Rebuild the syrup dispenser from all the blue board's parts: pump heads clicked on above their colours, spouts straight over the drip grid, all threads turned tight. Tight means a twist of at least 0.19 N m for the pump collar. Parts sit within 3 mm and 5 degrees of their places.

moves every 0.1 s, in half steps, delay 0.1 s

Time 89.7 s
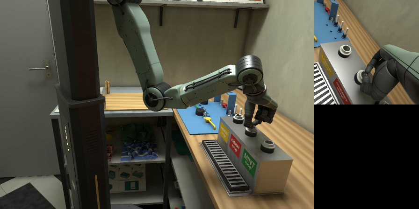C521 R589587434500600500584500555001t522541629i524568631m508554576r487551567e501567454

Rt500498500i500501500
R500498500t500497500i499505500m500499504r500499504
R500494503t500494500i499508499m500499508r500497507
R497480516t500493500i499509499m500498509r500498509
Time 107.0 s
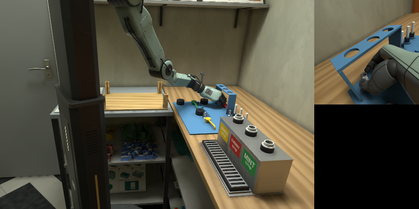C521 R607620592561565547561500421013t520534648i520580650m508552590r487548580e504554524

Rt500504500i501496500
Rt500504500i501496500
Rt500504500i500496500
Rt500502499i500498499r500500499
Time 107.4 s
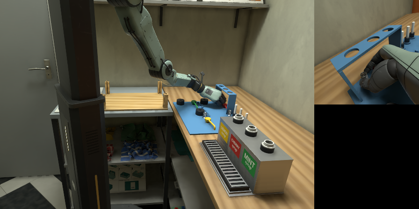C521 R607620592561565547561500421008t520538649i521576650m508552590r487548580e504554524

Rt501508497i501492497m500500497r500500497
Rt501514495i502487495m500499496r500500496
R498498499t501516495i502485495
R492488494i502486496m500500496r500500496
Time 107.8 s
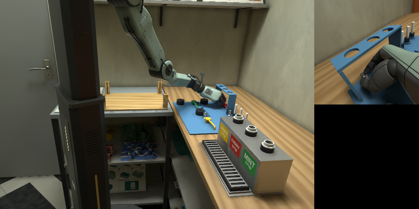C521 R607620592561565547561500421005t520539648i521574649m508552588r487548578e504554524

R485476487m500500496
R477470481m500500496r500500497
R471466479m500500496r500501497
R468466476
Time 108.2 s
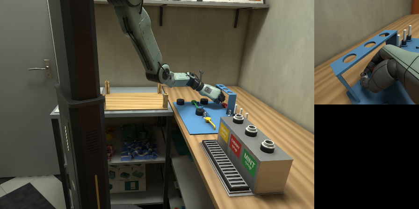C521 R604616589560565546561500421005t519539648i521574649m508552583r487548574e499559519

R471468476t502515496m500500496r500501497
R471470476
R471468476m500500497r500501497
R472466477
